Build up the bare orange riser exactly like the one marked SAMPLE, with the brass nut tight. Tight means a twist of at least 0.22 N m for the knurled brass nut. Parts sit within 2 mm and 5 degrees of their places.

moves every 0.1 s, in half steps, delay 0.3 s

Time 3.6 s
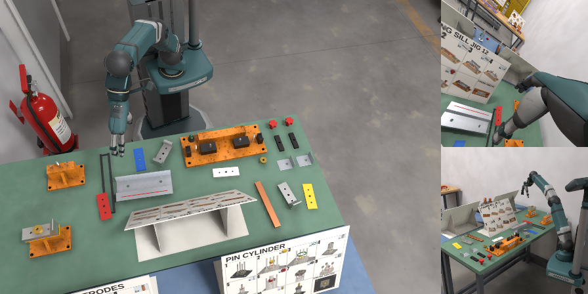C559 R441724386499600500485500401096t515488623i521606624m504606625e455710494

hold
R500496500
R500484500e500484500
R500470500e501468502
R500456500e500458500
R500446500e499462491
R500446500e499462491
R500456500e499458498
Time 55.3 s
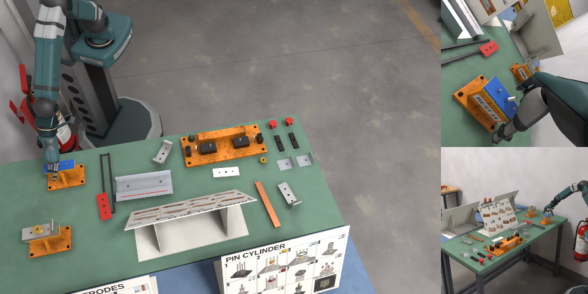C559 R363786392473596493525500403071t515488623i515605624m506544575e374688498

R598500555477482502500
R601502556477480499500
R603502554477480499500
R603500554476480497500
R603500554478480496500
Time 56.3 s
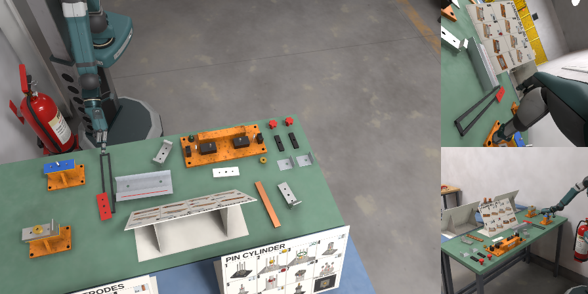C559 R405779415482586453551467420071t515488623i515605624m506544575e387675517

R603502552496476498500
R603502552499476498500
R605500551499476498500
R603500552500476500500
R604500553503476500500
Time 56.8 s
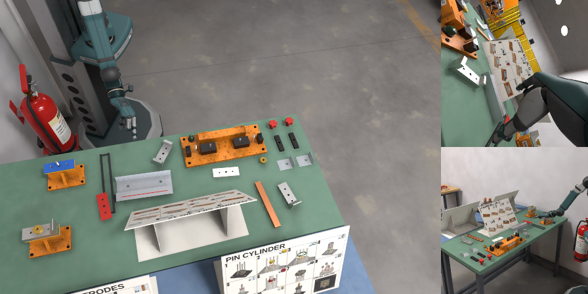C559 R431779428495582443564459435071t515488623i515605624m506544575e393674521

R606500552503476500500
R606500552503476500500
R606500552503476500500
R603500552503476500500
R603498552503478500500
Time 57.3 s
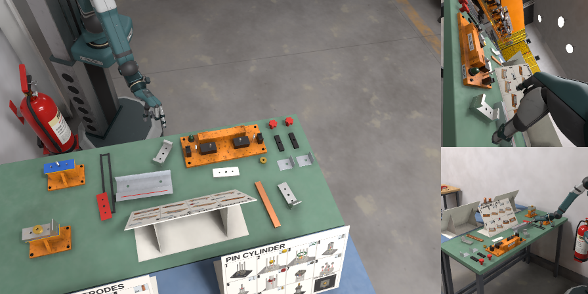C559 R459779442508582443577459452071t515488623i515605624m506544575e402674525

R604498553503478500500
R604500553503478500500
R604500553503478500500
R602498553501480502500
R590498547501482502500
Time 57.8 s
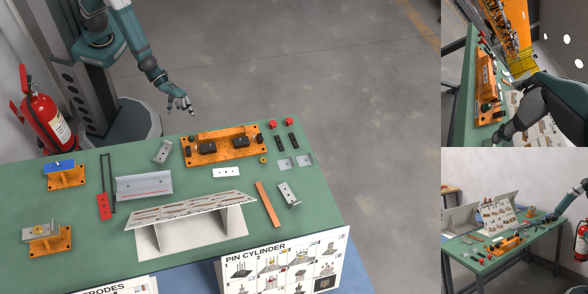C559 R482779454517583447585461466071t515488623i515605624m506544575e408676527

R572498539503486500500
R545500525502492499500
hold
hold
hold
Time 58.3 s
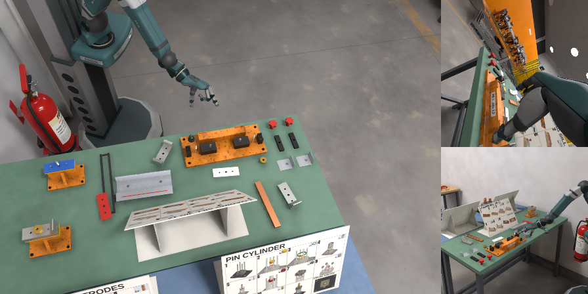C559 R506779466524584451590462480071t515488623i515605624m506544575e417679529

hold
B503500498
B510500494
B521500489
B532500483
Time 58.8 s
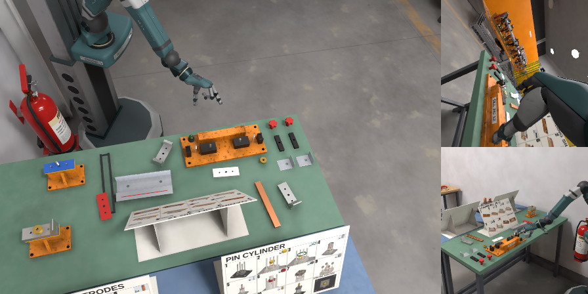C559 R507779467525584451590462480071t515488623i515605624m506544575e418679529

B542499477
R500502497 B550499472
B558498469
B564498466
B569498463
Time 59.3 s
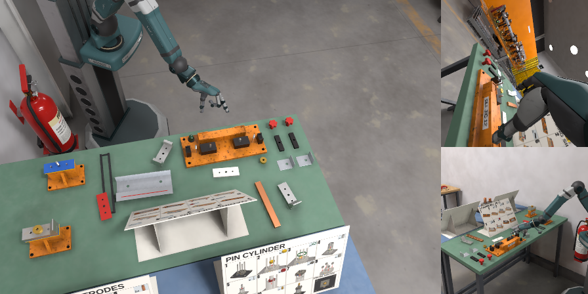C559 R517779453521584450589462474071t515488623i515605624m506544575e432679520

B571498463
B572497461
B570497462
B568498464
B564498468
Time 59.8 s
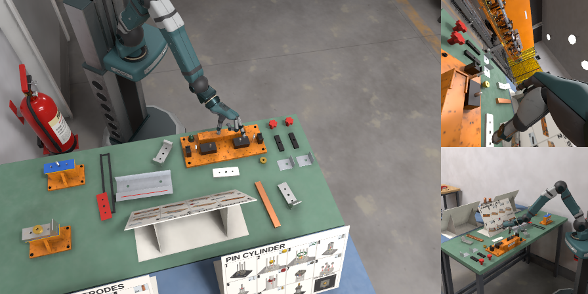C559 R534779425515584448585462464071t515488623i515605624m506544575e454680504

B559498469
B551498472
B542499478
R498498501500500500500 B533499484
R500498503 B522500489
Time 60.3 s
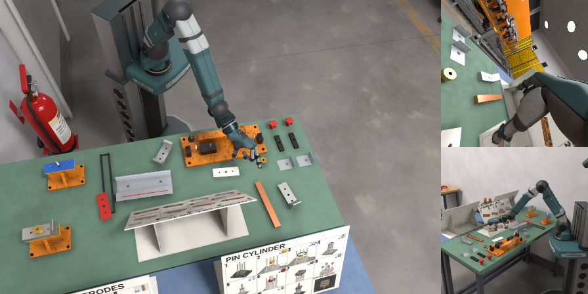C559 R547779394509584446580462454071t515488623i515605624m506544575e478680482

B511500494
hold
hold
hold
hold
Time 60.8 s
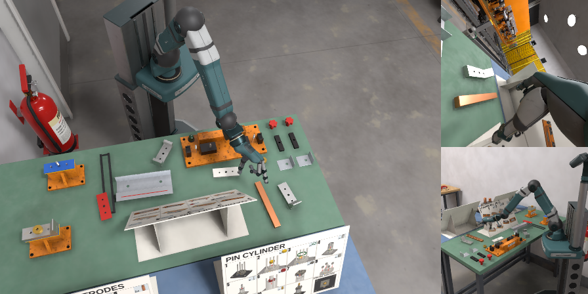C559 R551779382506584446578462450071t515488623i515605624m506544575e488680471

hold
hold
R527506486509498506500t500513502i500494502
R557512469519494513500t500518502i500488502
R576516458526494519500i500488501
R580516458527494520500t500511500i500490500
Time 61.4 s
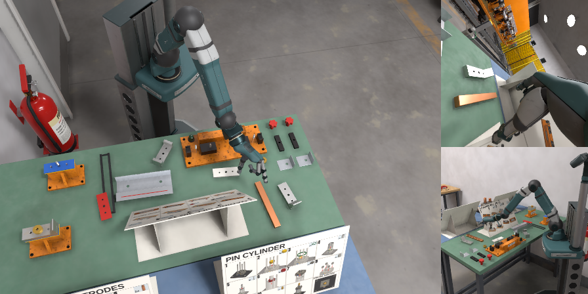C559 R551779382506584446578462450071t515488623i515605624m506544575e488679471

R583514458527494520500t500504499i500491499
R586516458527492520500t500503500i500500499
R583520461524494520500t500509499i500495500m500500498
R573526465523494518500t500503500m500500499
R548534478t500508500i500489500m500500498
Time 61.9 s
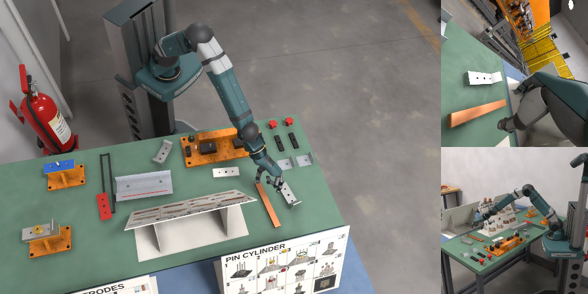C559 R568783373495593465585486449043t515508624i515589626m506544575e498690462

R522540489505498504500t500497500i500499500m500500501
R506526498i500501500
hold
hold
hold
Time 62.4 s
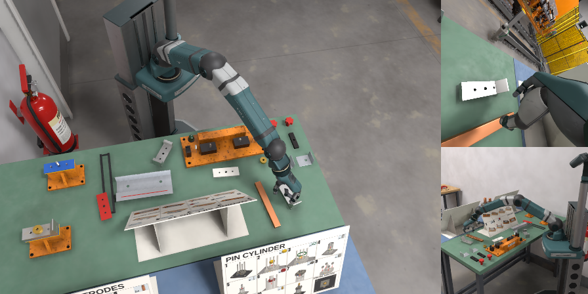C559 R582791367483596480587505451032t515515624i515580625m506544573e510710452

R497524500
R494548499500502500500
R498556501
R507540503500500500500
R523524505500496500500
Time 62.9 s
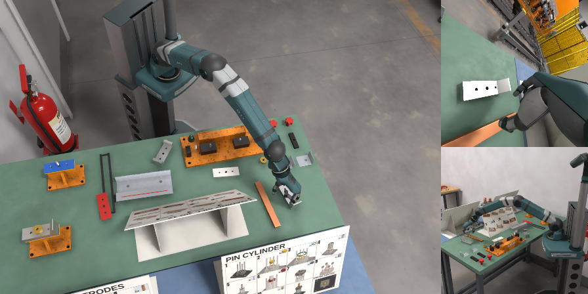C559 R582794367483596479587505452038t515510624i515583625m506544574e510711452

R540510508500494500500i500502500
R548504515500494500500i500503500
R546500519500494500500
R542500524500492500500i501503500
R541498530500492500500i501503500
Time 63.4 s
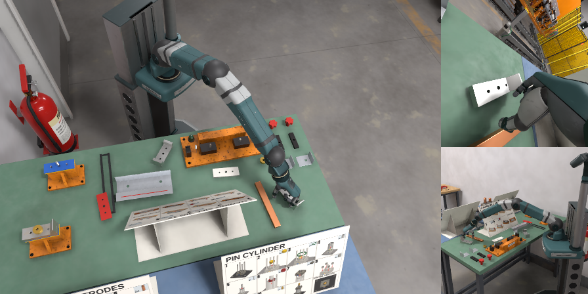C559 R586803368484596479588505453037t515510624i515582626m506544574e513717450

R537498535500492500500
R533500540500492500500
R529500543500492500500
R524500547500492500500
R516500550500492500500i502499500
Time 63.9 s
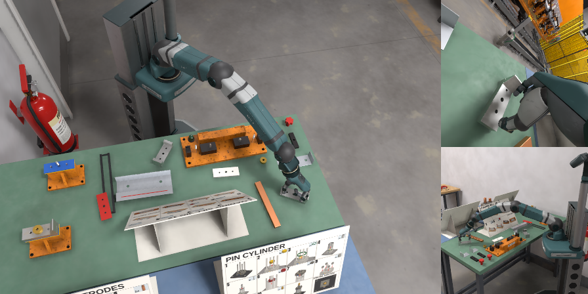C559 R596803374485596478591505458039t516510624i515585625m506544574e518720453

R509500550500494500500i502498500
R503500549500494500500
R499500550500494500500
R493500549
R490498544500496500500
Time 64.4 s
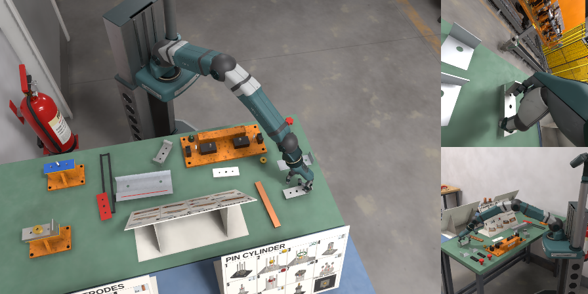C559 R601803386487596477593504464038t515510624i515583625m506544574e519713459

R494486526i500501500
R500474507503500500500i499500500
R498468494508512497500
R493472487511522492500
R490482483513530488500
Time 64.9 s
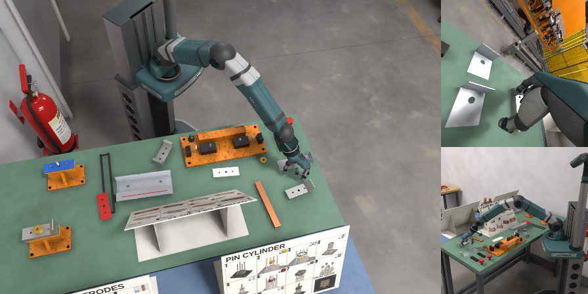C559 R599802396488596476595504468039t515510624i516584625m506544574e518706463

R488492484517532486500
R488498484517534486500
R488498484517534486500
R488498484516534484500
R490500485514530485500
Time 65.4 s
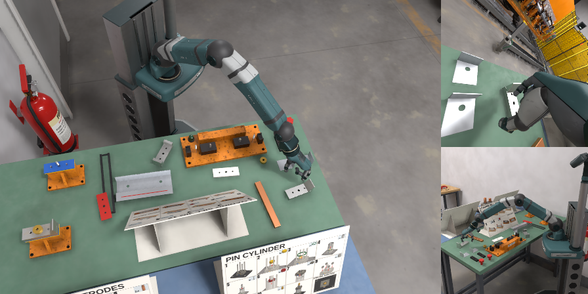C559 R598797394492599488587501450039t515510624i515584625m506544574e515704462

R493502490509518491500
R495504496
hold
R500502500500500500500
hold
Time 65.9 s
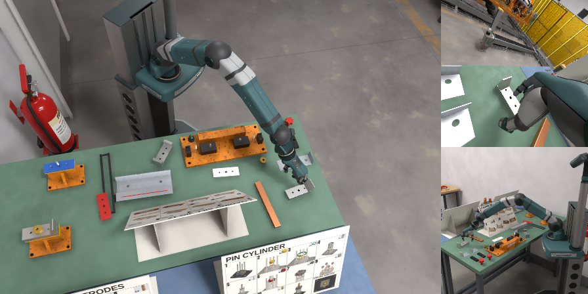C559 R596796391502600502571500430039t515510624i515584625m506544574e514704461

hold
R504488495502506496500
R507478490506514491500
R513482484508520487500
R516494481511524485500
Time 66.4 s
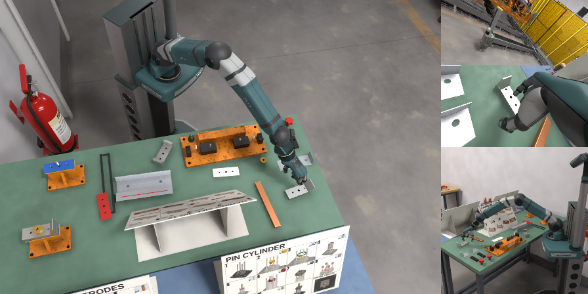C559 R596797391502600502571500429039t515510624i515584625m506544574e514704460

R519500479512526482500
R518500477512528482500
R518502477512526482500
R517504478512526482500
R514514482508522484500
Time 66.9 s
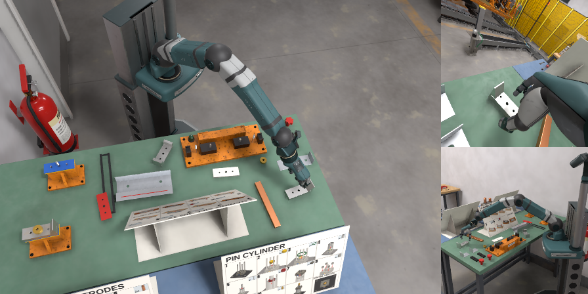C559 R600794387515599508557499418039t515510624i515584625m506544574e514706459

R511520487506516488500
R505518494503508493500
hold
hold
hold
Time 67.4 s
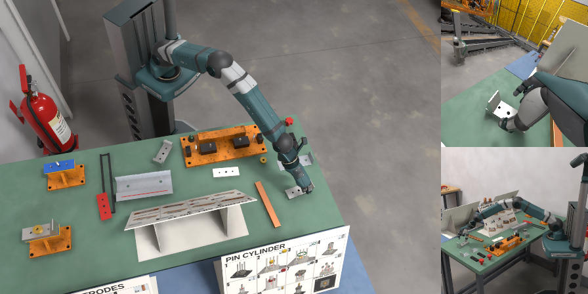C559 R605797382531594513538500407039t515510624i515584625m506544574e516712456

R500518500502502499500
R503534500
R502540499
R502532499
R500528500
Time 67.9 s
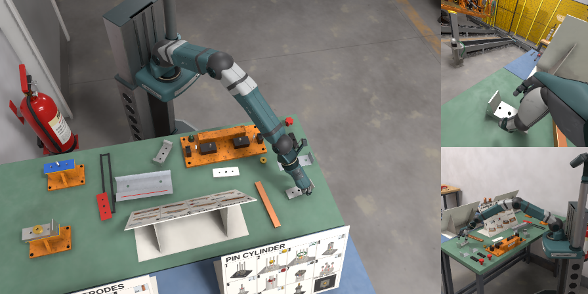C559 R605799382532594513537500407039t515510624i515584625m506544574e517714456

R500526500
R500516500
hold
hold
Rt500505500i500495500
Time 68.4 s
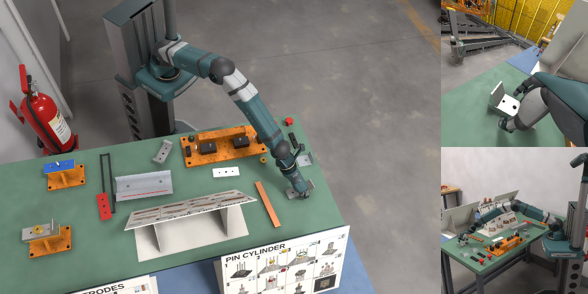C559 R605807382532594513537500407039t515510624i515584625m506544574e518717455

hold
Rt500505500i500495500
Rt500504500i500495500
Rt500503500i500495500
Rt500503500i500495500
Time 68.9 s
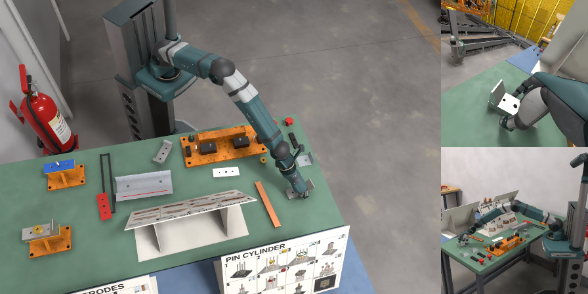C559 R605808382532594513537500407033t515514624i515580625m506544574e518718454

Rt500504500i500495500
Ri499500500
Rt500504500i500501500
Rt500504500
hold
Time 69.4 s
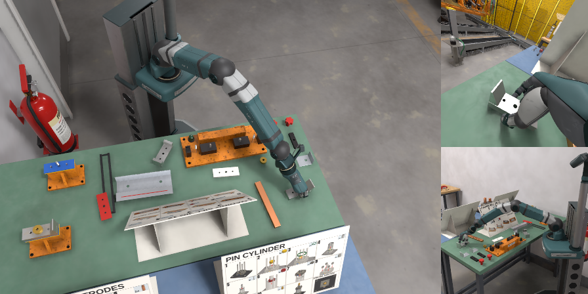C559 R605808382532594513537500407025t515519624i515575626m506544574e518718454

Rt500503500
Rt499500500i500498500
Rt500504499i500494499m500500499
Rt501508498i501490498m500500497
Rt501510498i501489498
Rm500500497
Rm500500497
Rm500500497
Rm500500497
hold
R500500500498498501500m500500497
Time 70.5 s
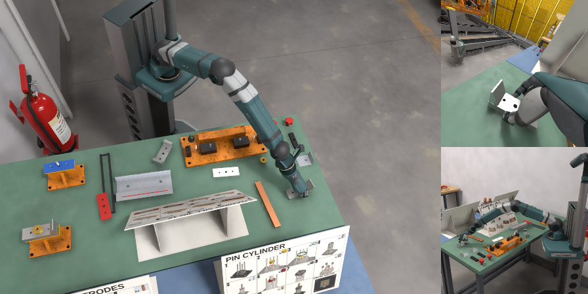C559 R605808382532594513537500407020t515523624i515574625m506544570e518718454

R501498502496490508500
R503498500493480517500m500500497
R506498501491474521500
R506498501490472520500
R506498501488470518500t498510498m500501498
R504498502487470519500
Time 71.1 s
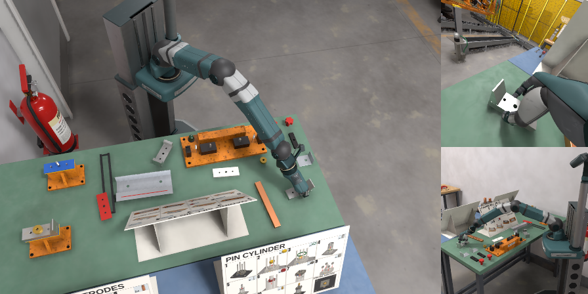C559 R605808382524596512545500411020t517523624i515574625m506544565e519720454

R505498504487470516500
R505500504488472514500
R502500503491482509500
hold
hold
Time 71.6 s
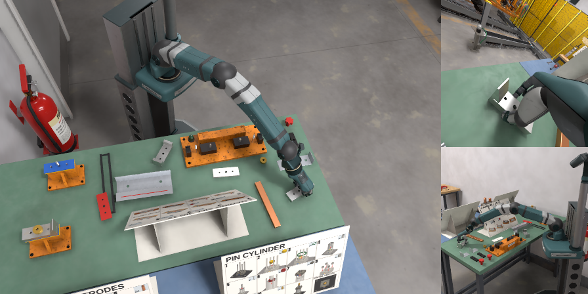C559 R606808382507600506565500424021t517523624i515574625m506545563e520722454

hold
R501492502t498516496i502483497m500500501
R500480500t499524493i503475494
R500458500i504475493
R500436500t502527492i504474492
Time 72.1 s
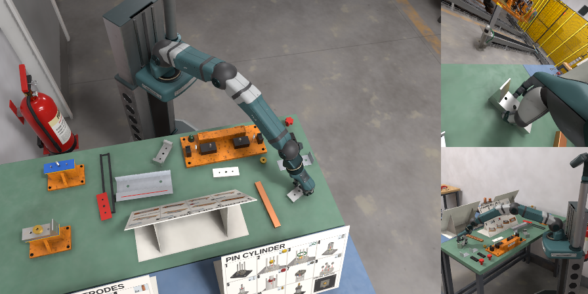C559 R606808382503600503570500429021t517524624i515574625m506545563e521723454

R497420500m500500499
R493422500499500498500
R490424500
R484428502498502497500
R480428500497502495500
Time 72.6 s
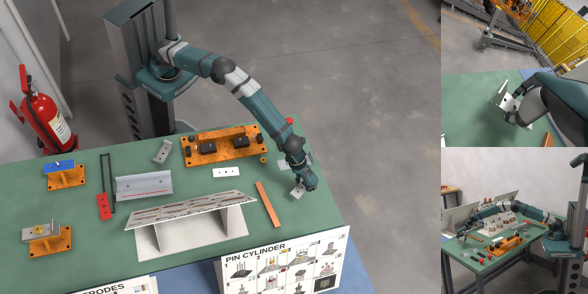C559 R606796382503600502570500429020t513524624i517573626m506545563e519718456

R474432501495502496500
R468434500494502495500t505527492
R462438502493504493500
R455444503491504491500
R444450503490506490500
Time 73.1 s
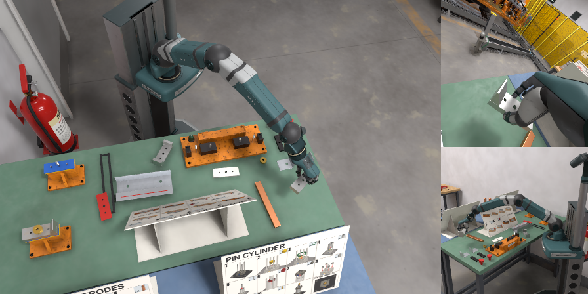C559 R601779382506600499569495428020t513524624i517573626m506545562e514706459

R422454504485508486500
R400458505480512482500
R386472505478514479500
R380486504476514480500
R377496504474516481500
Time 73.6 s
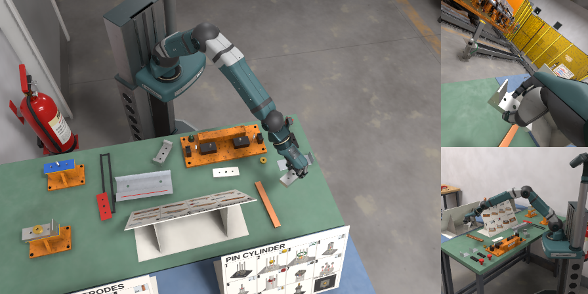C559 R586767382516598488564481426020t515524624i517573626m506545562e502690466

R377496504476516483500
R377498504477518485500
R379498503479518488500
R380500500484520492500
R380498500488520494500
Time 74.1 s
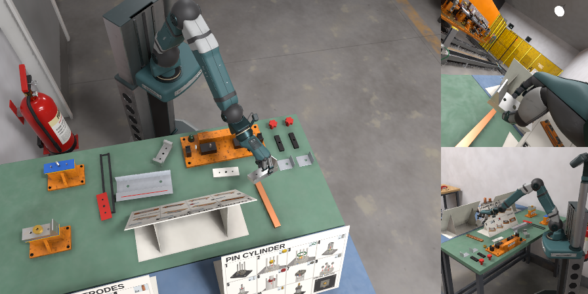C559 R557764382530589464548454425020t515524625i517572625m506545562e485676476

R380498500492522496500
R380496500494522499500t505527491
R380496497498522501500
R380496497501524502500
R380496497504524502500
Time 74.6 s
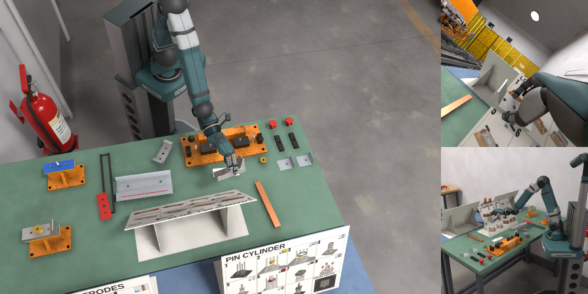C559 R526764382528581449530442424020t515523625i517572625m506545562e475672481

R378496498504526502500t502528491i502476493
R378496498501526502500
R377496497501526502500
R377496497501526502500
R377496497503528500500
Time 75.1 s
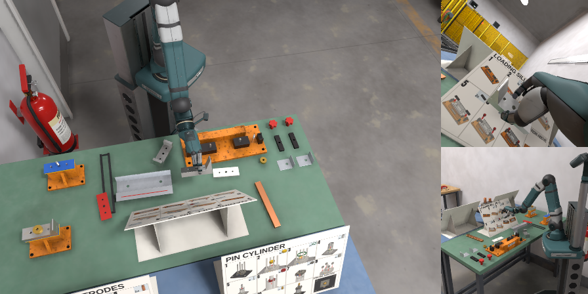C559 R496764382517582446515444419020t518523625i516571625m506545562e467669487

R377496499503528500500
R377496499502528503500
R376498498502528503500
R378502498501528502500t501528491
R388524499503524500500
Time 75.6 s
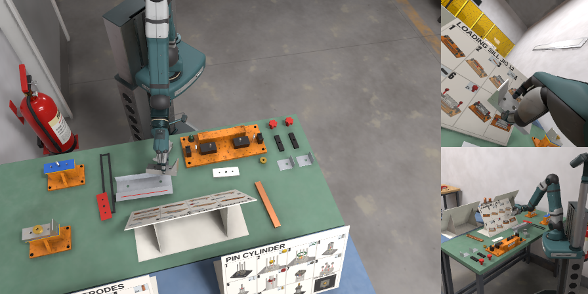C559 R463764382503583445494445417020t518523625i515571625m506545562e461668491

R406548499503520500500
R437564498501514502500
R467566499
R488544501
hold
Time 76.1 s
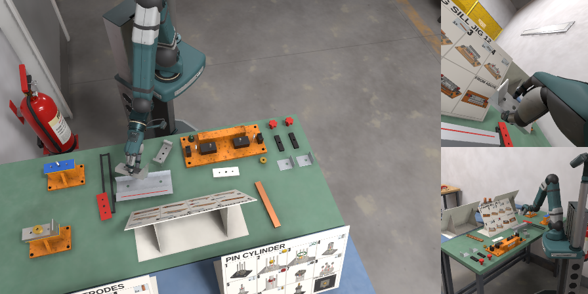C559 R439773381492584446478446419020t517523625i515571625m506545562e456671481

hold
hold
R498496501t501528491 B499500501
B493500505
R498496501499500498500 B480500512
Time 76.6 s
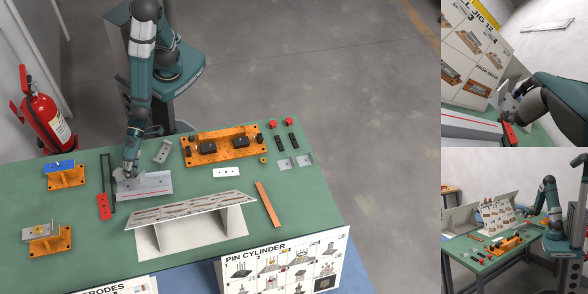C559 R438779381491584446478446419020t517523625i515571625m506545562e454673475

B465499520
R496494505 B452499528
B444498533
B438498535
R501496502 B436498536
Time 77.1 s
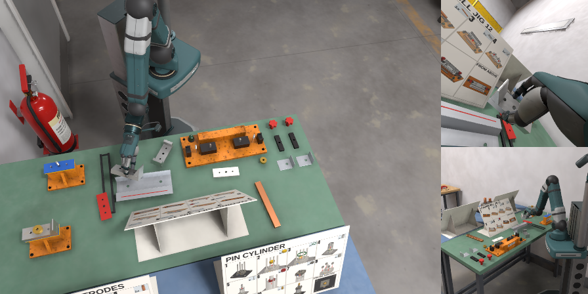C559 R434779388494584446481446418020t516523625i515571625m506545562e446673482

B438498534
B445498532
B455499525
B468499517
R500496500 B483500509
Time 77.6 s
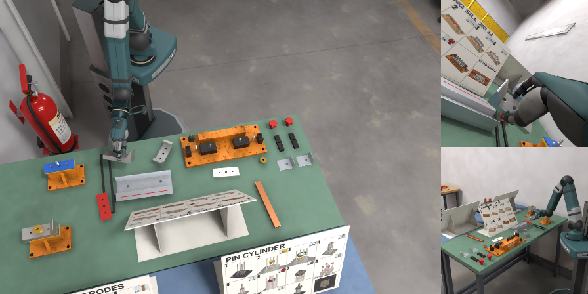C559 R424779404501584446492446416020t516523625i515571625m506545562e424673499

hold
hold
R500496500500500500500
hold
hold
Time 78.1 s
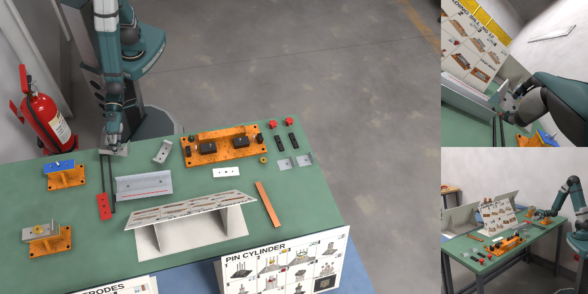C559 R421779408503584446495446416020t516523625i515571625m506545562e418673503

R501496502
hold
hold
R464486491500508500500
R426478479503516500500
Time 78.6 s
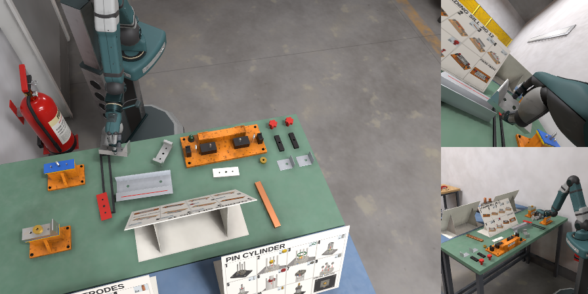C559 R421779408503584446494446416020t516523625i515571625m506545562e418673503

R401470472507520500500t500528491
R393470471513522498500
R392468469519522496500
R391468467524520495500
R399468469530518494500
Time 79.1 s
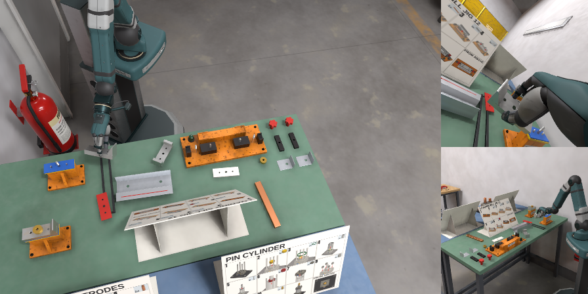C559 R406776403497586449485449415020t515523625i516571625m506545562e415673505

R410472473534516493500
R421474478536512492500
R429478479535512490500
R433482479533510488500t504528491
R440490481532508490500
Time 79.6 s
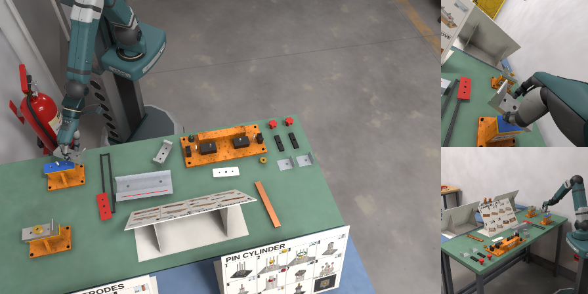C559 R382770396496596473469473409020t513523624i516572625m506545562e409673505

R459510490520506493500
R482526498508502497500
R495524503
R498508501500500500500
R498500501
